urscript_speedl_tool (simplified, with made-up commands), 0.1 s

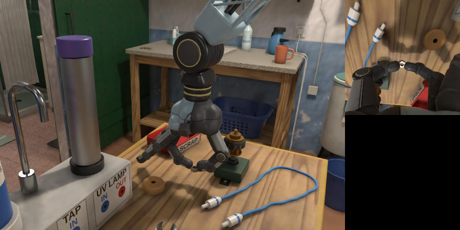R 58 386 613, 1 100 -1, -93 1 38, 9, tips 0 -19 158, 30 126 156, 0 14 160, -30 126 155. Camera 429, 1 38 93, 100 -2 0

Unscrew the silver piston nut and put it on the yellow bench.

speedl(in_tool([0.002, -0.002, 0.087, -0.02, 0.05, 0.34]), a=5)
rq_move(255)
set_thumb([0.000, 0.000, 0.000])
set_index([0.000, 0.000, 0.000])
set_middle([0.000, 0.000, 0.000])
set_ring([0.000, 0.000, 0.000])
